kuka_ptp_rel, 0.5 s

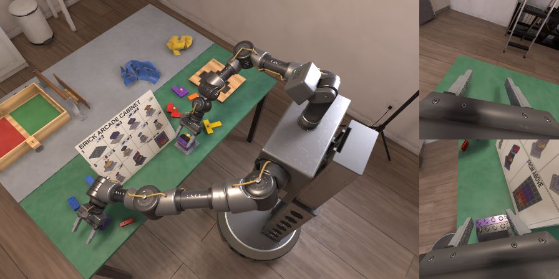R joints 80 13 -110 89 -23 -2 -101, 523 92 78, 8 70 -71, 99 -12 0, 73. L joints 69 38 -84 32 -60 -59 -15, 604 694 80, 1 84 -54, 100 -1 0, 73. Torso joints 714. Base. Camera 67 609 1297, 25 -43 -87, -84 -55 3

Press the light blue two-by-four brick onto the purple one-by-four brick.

R: PTP_REL {A1 2.77, A2 1.14, A3 0.40, A4 3.31, A5 -0.91, A6 -1.71, A7 3.95}
L: PTP_REL {A1 0.04, A2 0.11, A3 0.04, A4 0.25, A5 -0.23, A6 -0.10, A7 0.21}
